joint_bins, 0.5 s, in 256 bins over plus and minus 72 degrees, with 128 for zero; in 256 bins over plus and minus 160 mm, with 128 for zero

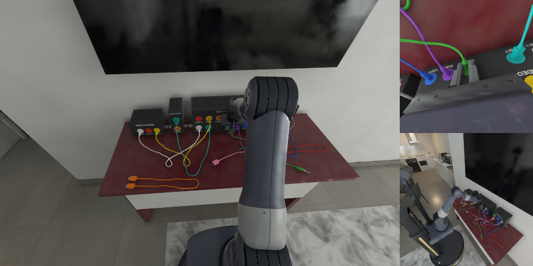R joints 9 48 76 4 35 -10, 651 -79 53, 37 -1 -93, 3 100 0, 13. Torso joints 403. Base. Head -6 46. Camera 22 145 676, 69 -7 -72, -10 -100 0

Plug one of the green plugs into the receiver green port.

128 128 128 128 129 128 73 128 128 128 128 128 128
